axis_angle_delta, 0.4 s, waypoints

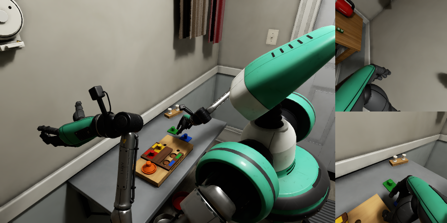R 521 -177 94, 41 32 -85, 61 -79 0, 18, tips 15 24 124, 15 71 126, 6 43 74, -10 40 66, -21 39 59. L 493 396 456, 99 -14 -4, -12 -93 35, 96, tips 15 12 123, 21 -106 124, 4 -106 125, -13 -107 122, -28 -104 102. Base. Camera -78 595 771, 57 -65 -50, -76 -65 -1

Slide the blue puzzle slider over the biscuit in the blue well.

right position: -0.4 -5.1 -1.7; rotation: -0.01 0.01 1.00 26.2; gripper: 1.9; thumb: 0.0 0.0 0.0; index: 0.0 -0.1 -0.1; middle: 0.0 0.0 -0.1; ring: 0.0 0.0 0.0; little: 0.0 0.0 0.0
left position: 0.0 0.0 0.0; rotation: 0.08 -0.20 0.98 0.1
base: 0.0 0.0 0.0
